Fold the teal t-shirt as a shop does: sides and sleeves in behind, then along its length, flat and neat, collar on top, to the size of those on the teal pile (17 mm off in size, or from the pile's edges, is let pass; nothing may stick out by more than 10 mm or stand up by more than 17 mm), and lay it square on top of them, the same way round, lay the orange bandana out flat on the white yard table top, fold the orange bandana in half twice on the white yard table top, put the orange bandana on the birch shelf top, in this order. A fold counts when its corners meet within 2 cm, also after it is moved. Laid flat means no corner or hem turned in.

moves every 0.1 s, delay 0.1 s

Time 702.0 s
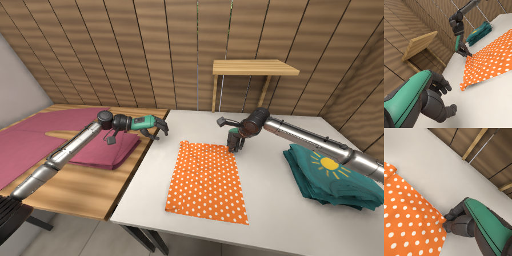C537 R540601349490598483504517598000t517549624i523556627m505542622r487547622l472549609e600550268 L461589361545586522415549482032t515477624i521430625m504430625r487429622l472428609e395567270

hold
L503500501499499501500t500499500i500501500m500502500r500503500l500502500
L506500502499499503500t500498500m500501500
L511500503497498505500t501488498i500505499m500503499
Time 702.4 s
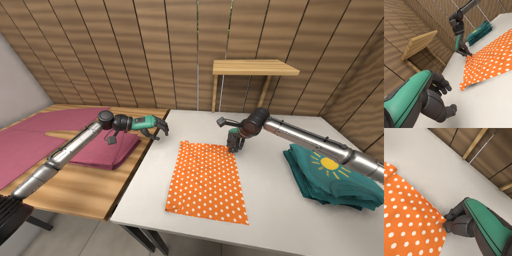C537 R540601349490598483504517598000t517549624i523556627m505542622r487547622l472549609e600550268 L462589361545587522415549481031t515477624i521430625m504431625r487431622l472429609e395567270

L514500503496497507500t500499500i500500501m500501500
L518499504495496509500t501492498i500504499m500503499
L520498505495496510500t500504501i500500501m500500501
L521499506494496511500t500497500i500502500m500501500
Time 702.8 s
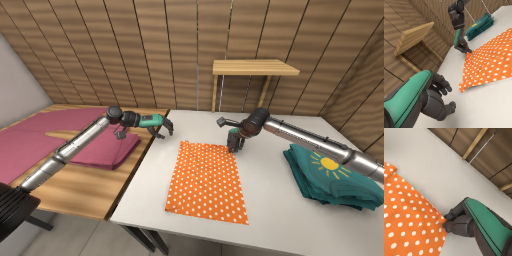C537 R540601349490598483504517598000t517549624i523556627m505542622r487547622l472549609e600550268 L467589363534592518411538474021t515470623i521433625m504433625r487432622l472429609e397565273

L521499506494496511500t499504502i500499501m500499501
L521500506494495511500
L521500505494495510500i500499500
L520501505494495511500t500501500
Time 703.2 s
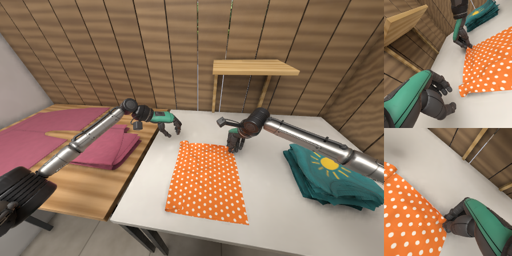C537 R540601349490598483504517598000t517549624i523556627m505542622r487547622l472549609e599550268 L475589365519598511408522466025t515473625i521433626m504433626r487432622l472429609e403562281

L520503505494496511500
L520506505494496511500
L520508504495496510500
L517508504495496509500
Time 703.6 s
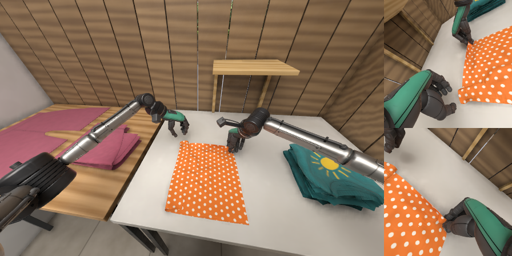C537 R540601349490598483504517598000t517549624i523555627m505542622r487547622l472549609e599550268 L483591367504600503409505460026t515473625i521433625m504432626r487432622l472429609e411559289

L515508503496497508500
L511507502497497507500
L508505502498498505500
hold
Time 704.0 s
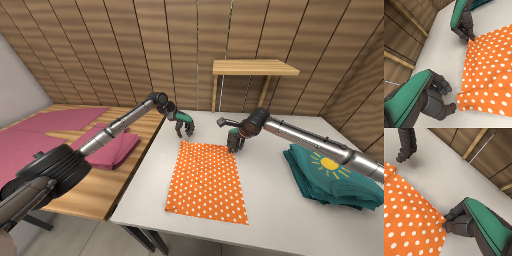C537 R540601349490598483504517598000t517549624i523555627m505542622r487547622l472549609e599550268 L488595368493600497411492456026t515474625i521433625m504432626r487432622l472429609e420557293

hold
hold
L500502499
L501504500499500500500
L501507500499500501500
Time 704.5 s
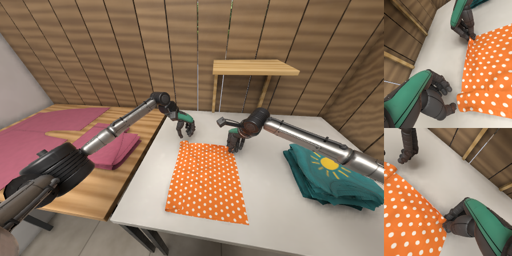C537 R540601349490598483504517598000t517549624i523556627m505542622r487547622l472549609e600550268 L488595368492600496411491455026t515474625i521433625m504432626r487432622l472429609e421557294

L502508500
L502509500500500501500
L501509500500500501500
L501510500
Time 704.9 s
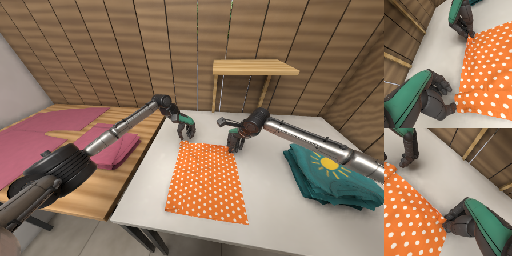C537 R540601349490598483504517598000t517549624i523555627m505542622r487547622l472549609e599550268 L489598368491599495411490455026t515474625i521433625m504432626r487432622l472429609e422558294

L501510500499500501500
L501508500
L501505500500500501500e500498502
hold
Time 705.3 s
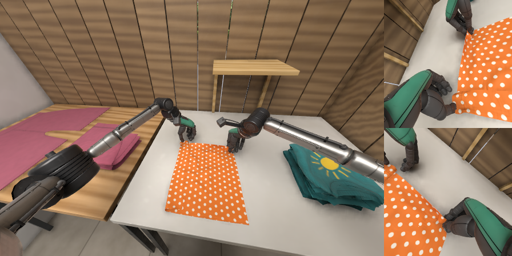C537 R540601349490598483504517598000t517549624i523555627m505542622r487547622l472549609e600550268 L489602368490599494411488456025t515474625i521433625m504433626r487432622l472429609e424558294

Lm500499500
hold
hold
L498503499t500494500i500503501m500505500r500505500l501505500
L497503498
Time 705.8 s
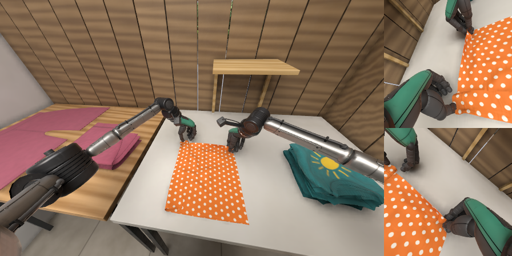C537 R540601349490598483504517598000t517549624i523556627m505542622r487547622l472549609e600550268 L490601368490599495411489455025t515474625i521434625m504433625r487432622l472429609e423557295

L496504498500500500500i500505500m500505500r500506500l500505500
L495504498t500495500i500507500m500505500r500506500l500505500
L494504498500500500500t500495500i500507500m500505500r500506500l500505500
L494504497500500499500t500495500i500506500m500505500r500506500l500506500
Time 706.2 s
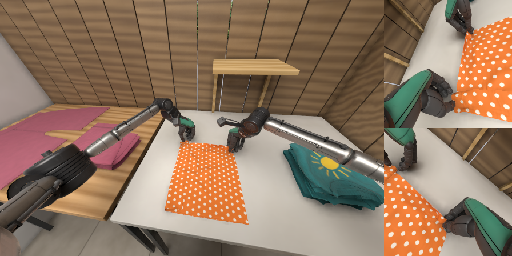C537 R540601349490598483504517598000t517549624i523556627m505542622r487547622l472549609e599550268 L489601368490599496411490455014t515467625i521438626m504439625r487439622l472436609e422558294

L495504497t500495500i500507500m500505500r500506500l500506500
L495503498t500495500i500507500m500505500r500506500l500506500
L496503498500500500500t500495500i500508499m500505500r500506500l500506500
L496503498t500494500i500508498m500506500r500506500l500506500
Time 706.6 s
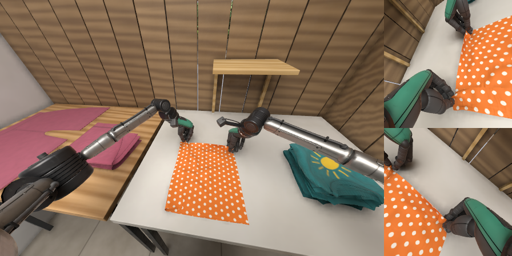C537 R540601349490598483504517598000t517549624i523556627m505542622r487547622l472549609e600550268 L488602367492600496411491455001t515461625i521446627m504445626r487447622l472443610e420558293

Lt500493500m500506500l500506500
Lm500505500
Lt503483493i499511496m500504498
Lt505466485i498519491m501509495
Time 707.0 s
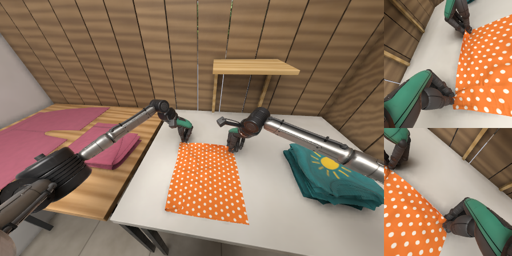C537 R540601349490598483504517598000t517549624i523556627m505542622r487547622l472549609e600550268 L487602367492600496411491455000t514460626i521449626m504452626r487453622l472450610e419559292

Lt507456476i496525487m502512493
Li497522488
Lt508461478
hold
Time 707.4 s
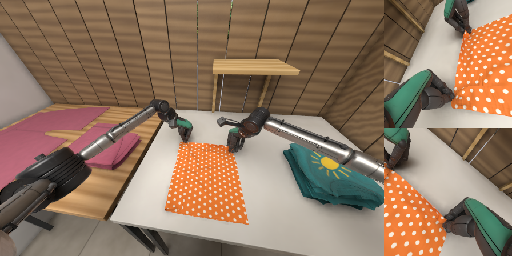C537 R540601349490598483504517598000t517549624i523556627m505542622r487547622l472549609e600550268 L487602366492600496411491455000t512451623i522452625m502452625r487453622l472451610e419559292

hold
L498499500500501499500m503511494
L497497501501502498500
L497493501501503497500
L497490500501503497500m502513493
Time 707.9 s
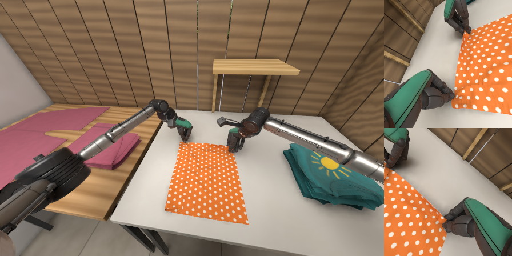C537 R540601349490598483504517598000t517549624i523555627m505542622r487547622l472549609e600550268 L486602366493600497410492456000t513450623i522452625m504451626r487453622l472451610e418559292

L496489500502504496500
L496489500502504496500
L497491500501503497500
L498493500501502498500
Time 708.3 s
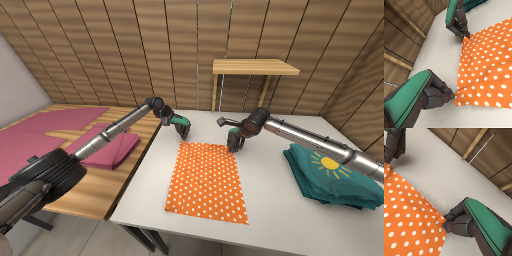C537 R540601349490598483504517598000t517549624i523556627m505542622r487547622l472549609e600550268 L485598367498600499408498461000t512450623i522452625m502452626r487453622l472451610e416559291

hold
L499499500500501499500t503505501i499500500m502499499r500498500l500499500
Lt502508501i500497501m501498500r500496500l500496500
Lt501507500i501498501m501498500
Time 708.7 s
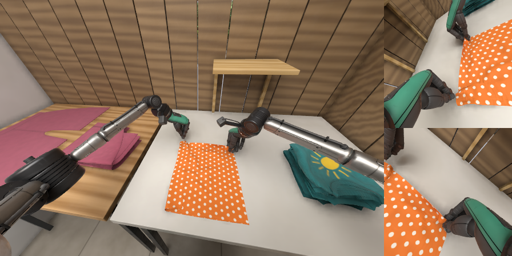C537 R540601349490598483504517598000t517549624i523556627m505542622r487547622l472549609e600550268 L485596367500600500407500463000t512451623i522451625m502451626r487452622l472451610e416558291

Lt501504499m500499500
Lt500501499i501501500
Lt500501500
Lt500499500
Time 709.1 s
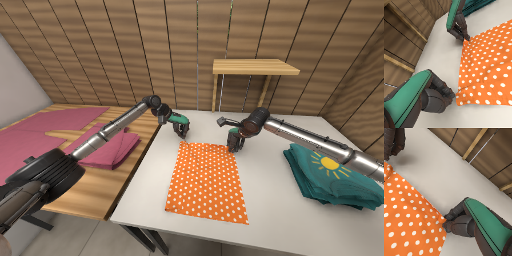C537 R540601349490598483504517598000t517549624i523556627m505542622r487547622l472549609e600550268 L484596367500600500407500463000t513455622i523450626m503451625r487449622l472447610e416558291

Rt503535479i495474488m500495497 Lt500500499m499498501
Rt502523487i496480491m500502499r500505500l499504501 L500499499500500501500t500509502i501494502m499491502r500492501l499493501
R500500501t499497498i498497497m499515502r500510500l499511501 L500498498500501501500t499525502i501480502m498476503r500482501l498481502
R500500502t497479501i498510499m499521503r499518500l499518501 L499497497t500533501i501473501m499474501r500471500l500476501
R500500502t497475501i496513499m499519503r500514500l500513500 L499497496500502501500t500527500i500474500m501476499r501480499l501479499
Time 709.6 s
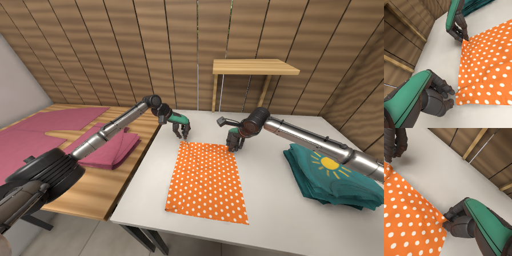C537 R540601349490598483504517598000t517549622i525557627m505546621r487554622l471556610e599550268 L484595366500600500407500464018t513469624i524438628m502435628r487437623l470434611e416558291

R501500503t497474501i496511498m499520503l500510499 L499497495i499483498l501489499
R501499503t499490500i499505499m500509501r501505500l501505499 L499496494500502501500t501506500i498493498r500494499l501492498
R501499504t500499500i499502499m500504500l501503499 L498495494499502501500t501501500
R501500504i500499501m500501501 L498494494499503501500m501500499
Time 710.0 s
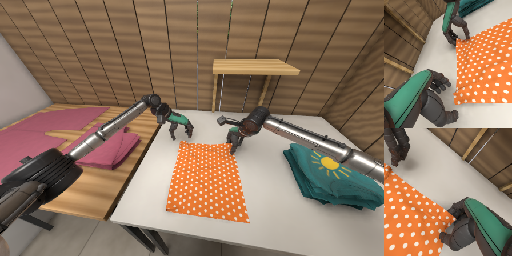C537 R540601350490598483504517598029t514524624i521568625m504568625r488566622l472569610e599550268 L484594364498600500406498466058t514490624i523417626m503417626r488419622l472417610e415558291

R501500505500500499500 L498494493500503501500i499500500
R502500506501500499500 L498495492500504502500t501499501i499501500m501501499
R503500507501500499500 L498496490500504502500
R504500509501500499500 L498497490499504502500
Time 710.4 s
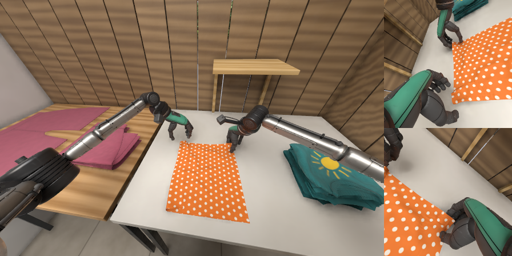C537 R541601353491598484504516599026t515526624i521568626m504567625r488568622l472570609e598550269 L483592361496600500404496471057t514489624i522417626m504418625r487417622l472415609e413557290

R504500509501500499500 L498498489499504502500
R503500509 L499499489500504502500
R503499508502500500500 L499500488500504502500
R502498508 L499500488499504502500
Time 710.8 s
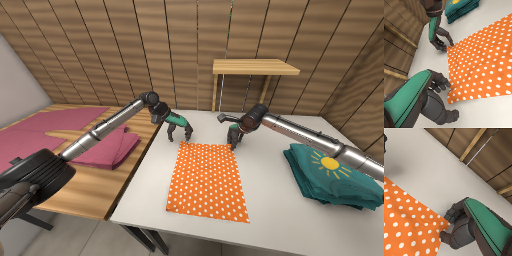C537 R542601356492598485504516599026t515526624i521567626m504567625r488568622l472570609e596550270 L482591357493600500403494476056t515489625i521418626m504418625r487417622l472415609e411557289

R502496507502500499500 L499500488499505503500
R501493505502499499500 L499500488500505503500
R501490504502498499500 L498499488500505502500
R501487503502498499500 L498499488499504502500
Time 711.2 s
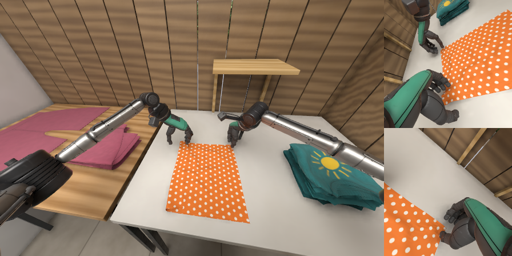C537 R543599359493599488504513599027t515526624i521567626m504568626r488568622l472570609e595550271 L482592352490599500402490482056t515488625i521418626m504418625r487417622l472415609e410557288

R500487501502498499500 L499499488499504502500
R498490497502498499500 L499500488499504502500
R494491492502498499500 L499500488500504502500
R490491486502498499500 L499500487500504502500
